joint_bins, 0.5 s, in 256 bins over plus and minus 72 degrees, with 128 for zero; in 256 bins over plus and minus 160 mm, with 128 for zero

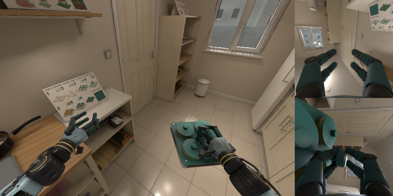R joints -29 44 3 138 -11 -27 50, 492 -258 691, 98 16 -14, 14 3 99, 11, tips 19 -16 131, 19 11 130, -19 11 129, -19 -18 131. L joints -22 54 0 136 -24 -27 -18, 517 259 744, 99 -17 -1, 17 99 0, 34, tips 19 25 131, 19 -25 131, -19 -25 131, -19 25 131. Torso joints 793. Base. Head 0 34. Camera 144 -1 1111, 82 0 -57, 0 -100 0

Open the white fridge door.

128 128 128 128 128 128 128 0 128 128 128 128 128 128 128 128 128 128 128 128 128 128 128 128 128 128 128 77 128 128 128 128 128 128 128 128 128 128 128 128 128 128 128 98 128 128
